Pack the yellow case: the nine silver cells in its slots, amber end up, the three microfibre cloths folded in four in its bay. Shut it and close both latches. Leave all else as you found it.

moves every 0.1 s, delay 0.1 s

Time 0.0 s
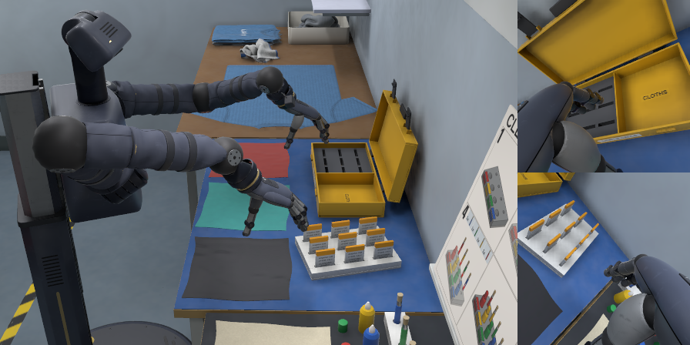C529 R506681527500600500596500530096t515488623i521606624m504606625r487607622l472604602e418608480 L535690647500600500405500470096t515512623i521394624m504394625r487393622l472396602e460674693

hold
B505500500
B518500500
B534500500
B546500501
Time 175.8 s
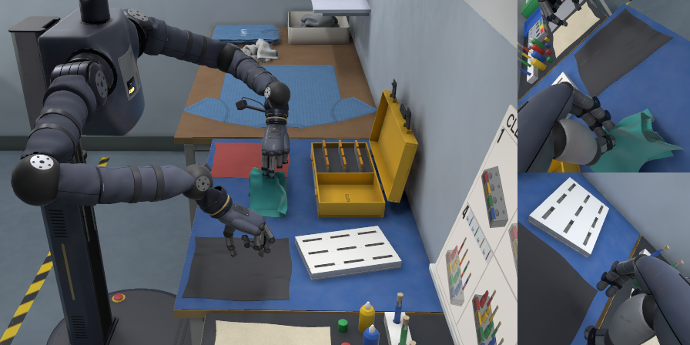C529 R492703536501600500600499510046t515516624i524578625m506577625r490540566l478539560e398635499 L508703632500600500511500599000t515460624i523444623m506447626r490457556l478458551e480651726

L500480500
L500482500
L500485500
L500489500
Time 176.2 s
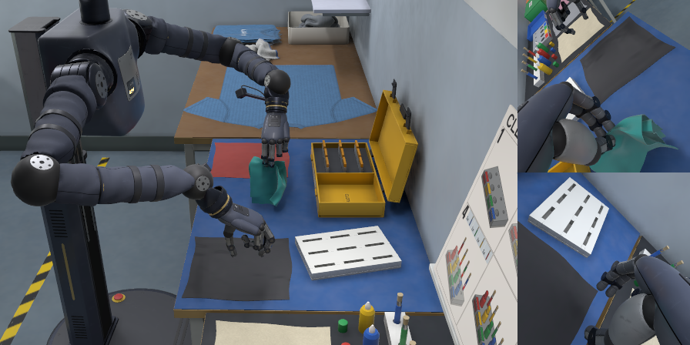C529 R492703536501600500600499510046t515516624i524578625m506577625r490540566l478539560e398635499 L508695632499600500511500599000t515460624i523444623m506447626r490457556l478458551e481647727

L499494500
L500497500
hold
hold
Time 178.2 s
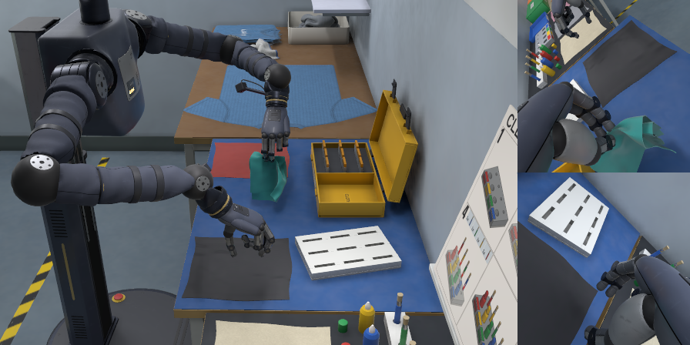C529 R492703536501600500600499510046t515516624i524578625m506577625r490540566l478539560e398635499 L508693631499600500511500599000t515460624i523444623m506447626r490457556l478458551e481647727

hold
hold
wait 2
L501500501500497500500
L503500501500494500500
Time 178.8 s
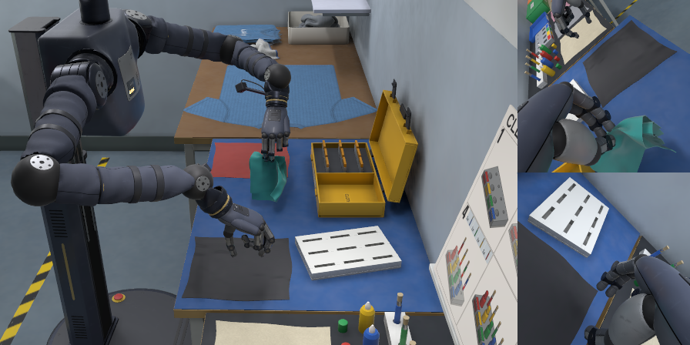C529 R493703536501600500600499510046t515516624i524578625m506577625r490540566l478539560e398635499 L508693632499600500509500600000t515460624i523444623m506447626r490457556l478458551e481647727

L505500502500491499500
L506500502500488499500
L507501502500485500500
L508501502500484500500
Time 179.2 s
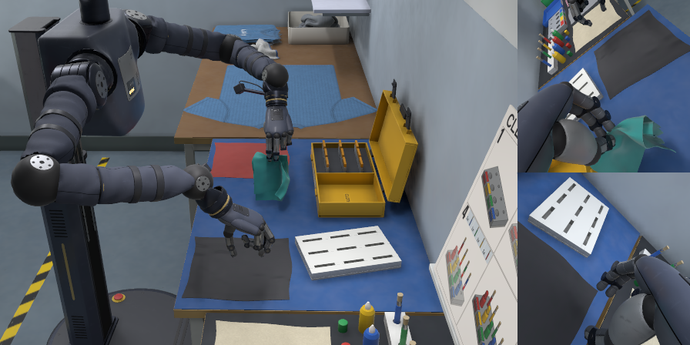C529 R492703536501600500600499510046t515516624i524578625m506577625r490540566l478539560e398635499 L511694632500600500492500600000t515460624i523444623m506447626r490457556l478458551e480647729

L509500503500483500500
L509500503500483500500e499496504
L509501502500483500500
L509500502500483499500
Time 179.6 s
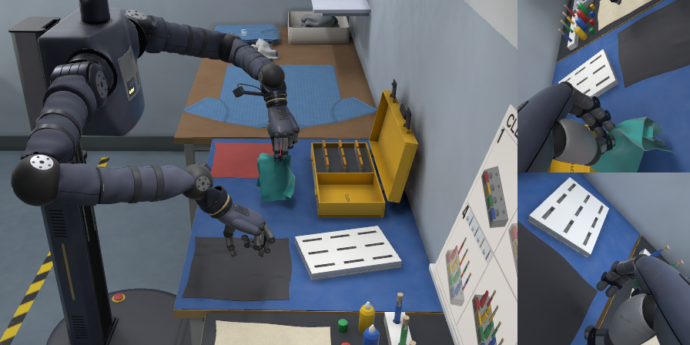C529 R492703536501600500600499510046t515516624i524578625m506577625r490540566l478539560e398635499 L515694633500600500467500594000t515460624i523444623m506447626r490457556l478458551e480646730

L508500502500484499500
L509500503500484500500
L509501503500483500500
L509501502500483500500
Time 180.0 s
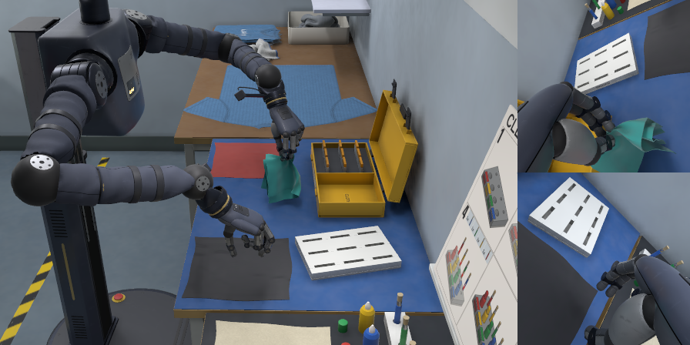C529 R492703536501600500600499510046t515516624i524578625m506577625r490540566l478539560e398635499 L519694634500600500445500583000t514459624i523444623m506446626r490457556l478458551e479647730

L508500502500483500500
L509500502500483499500
L509501503500483499500
L509501503500483500500
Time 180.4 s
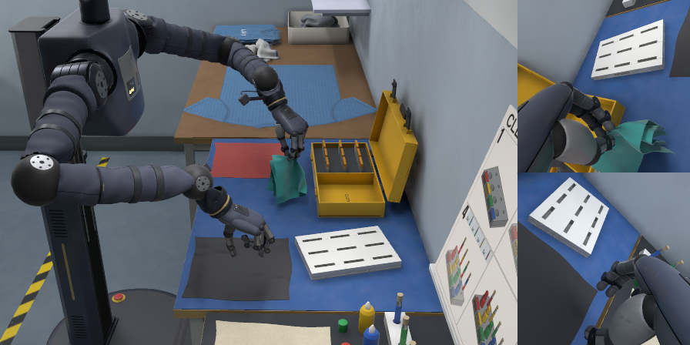C529 R492703536501600500600499510046t515516624i524578625m506577625r490540566l478539560e398635499 L523694635500600500426501567000t514459624i523445623m506446626r490457556l478458551e480649728

L510501502500483500500
L511501502501483500500
L512501503501483500500e505500490
L512501502500484500500
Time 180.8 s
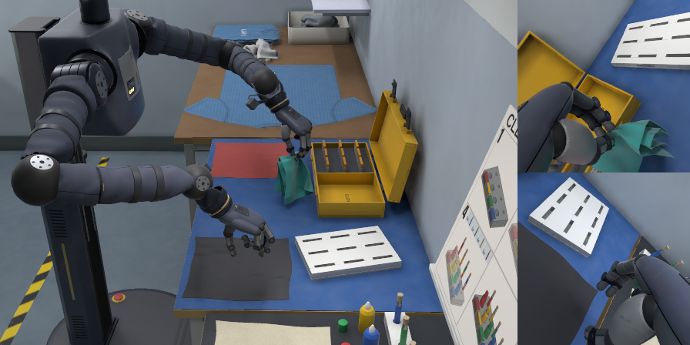C529 R493703536501600500600499510046t515516624i524578625m506577625r490540566l478539560e398635499 L528695636500600500411500546000t514459624i523445623m506446626r490457556l478458551e481651724

L514501503500484500500
L516502502500483500500
L519503502501483499500
L522504502501485499500
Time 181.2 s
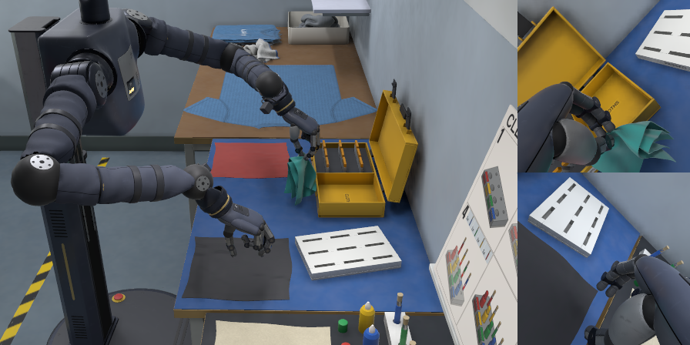C529 R492703536501600500600499510046t515516624i524578625m506577625r490540566l478539560e398635499 L535696636500600500403500522000t514459624i523445623m506446626r490457556l478458551e483652718

L525505502500488500500
L526505501500491500500
L526506501500494500500
L525508501500496499500
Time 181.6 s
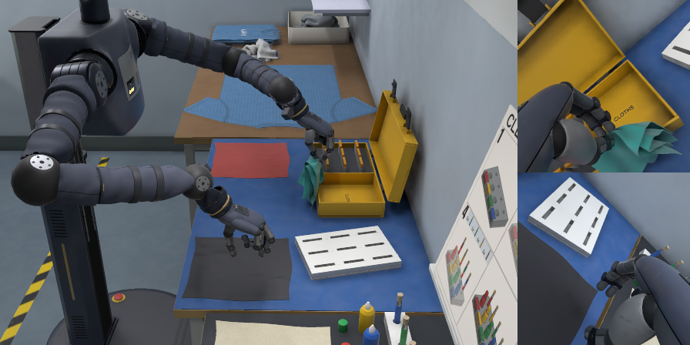C529 R492703536501600500600499510046t515516624i524578625m506577625r490540566l478539560e398635499 L547699637500600500400500507000t514459624i523445623m506446626r490457556l478458551e485652711

L524511501500496499500e505498487
L523513500
L523514500500499500500
L521516500500499500500
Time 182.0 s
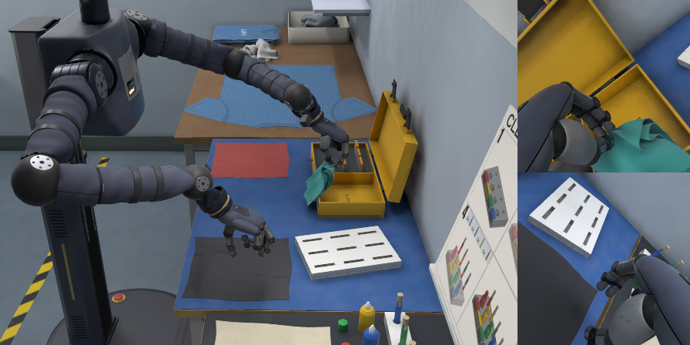C529 R492703536501600500600499510046t515516624i524578625m506577625r490540566l478539560e398635499 L557704636500600500400500504000t513459624i523445623m506446626r490457556l478458551e486652705

L518515500
L515513500
L511511501
L508508500
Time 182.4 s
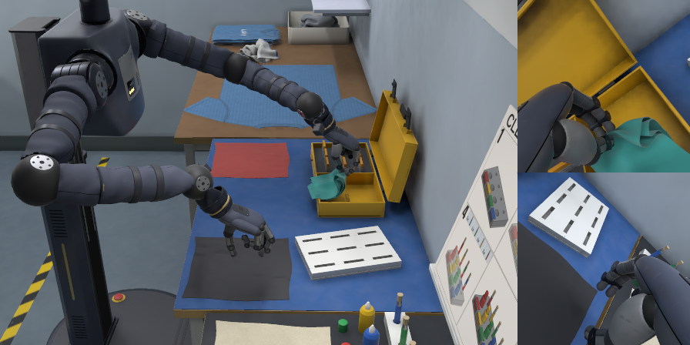C529 R493703536501600500600499510046t515516624i524578625m506577625r490540566l478539560e398635499 L563710636500600500400500504000t513459624i523445623m506446626r490457556l478458551e487653699

L504504500
L501501500
hold
hold
hold
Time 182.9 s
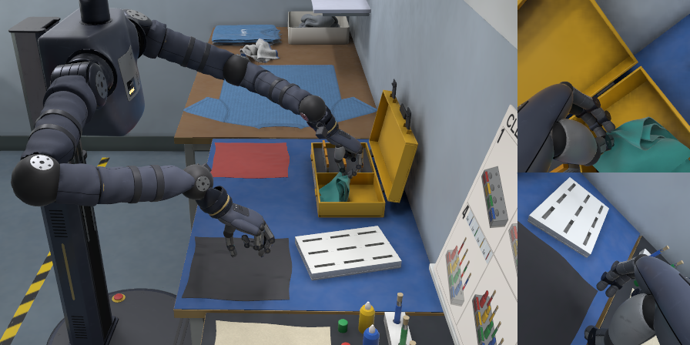C529 R493703536501600500600499510046t515516624i524578625m506577625r490540566l478539560e398635499 L564711636500600500400500504000t513459624i523445623m506446626r490457556l478458551e486654698

L500500500
hold
L502502500
L503504500
L505506500
L507507501
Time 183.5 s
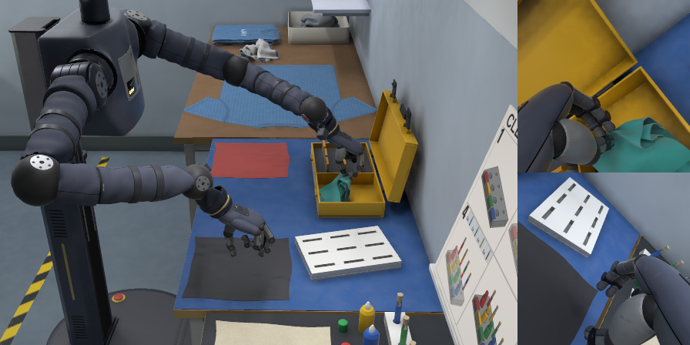C529 R492703536501600500600499510046t515516624i524578625m506577625r490540566l478539560e398635499 L566713636500600500400500504000t513459624i523445623m506446626r490457556l478458551e486654697

L508509500
L509510500
L509511500
L509511500
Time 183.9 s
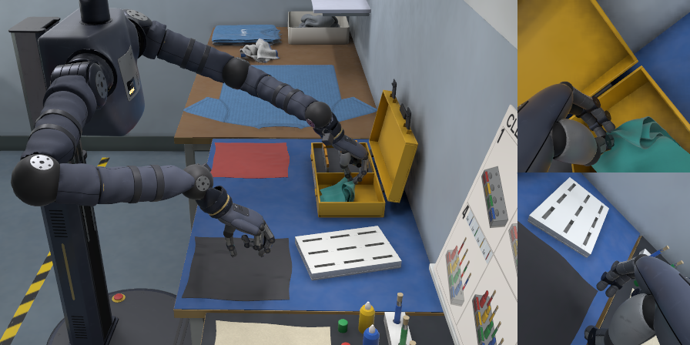C529 R492703536501600500600499510046t515516624i524578625m506577625r490540566l478539560e398635499 L569717636500600500400500504000t513459624i523445623m506446626r490457556l478458551e486654692

L509511500
L509511500
L509511501
L508511500
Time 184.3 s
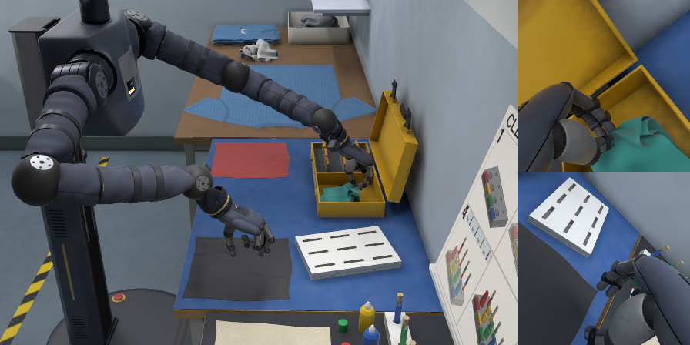C529 R492703536501600500600499510046t515516624i524578625m506577625r490540566l478539560e398635499 L574722636500600500400500504000t513459624i523445623m506446626r490457556l478458551e486655684

L507510500
L506509500
L505507500
L503506500
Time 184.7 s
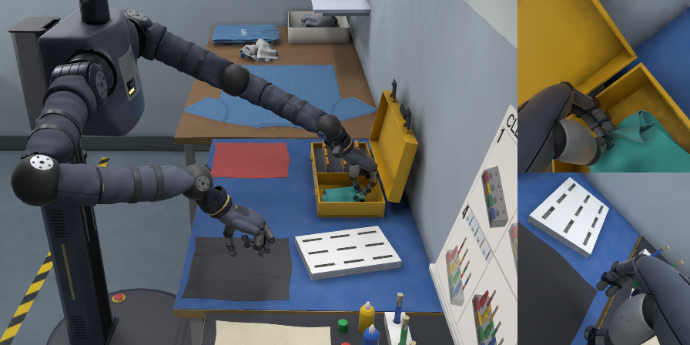C529 R492703536501600500600499510046t515516624i524578625m506577625r490540566l478539560e398635499 L576725636500600500400500504000t513459624i523445623m506446626r490457556l478458551e485654676

hold
hold
hold
hold
hold
